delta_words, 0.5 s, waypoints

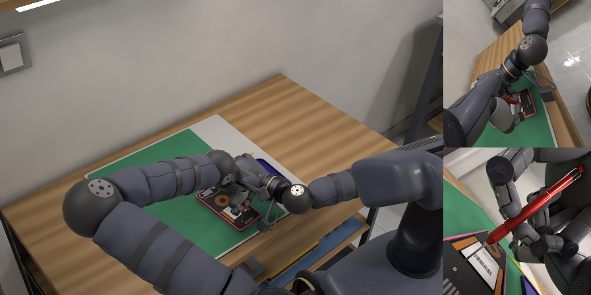R 26 959 977, -51 64 58, -65 -73 23, 0, tips 35 65 102, 20 42 63, 5 40 64, -10 38 59, -22 37 55. L 72 940 849, -6 100 -3, -58 -6 -81, 0, tips 18 -34 106, 19 -54 109, 7 -46 62, -10 -43 56, -22 -42 51. Base. Camera 1796, 2 66 75, 100 -2 0

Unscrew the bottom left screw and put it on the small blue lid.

R right 0 tipaway 1t500500500i500500501m500500500r500500500l500500501 L right 3 down 1 cw 44 close 1t499496498i501507496m500500500r500501501l501500501 B500500499
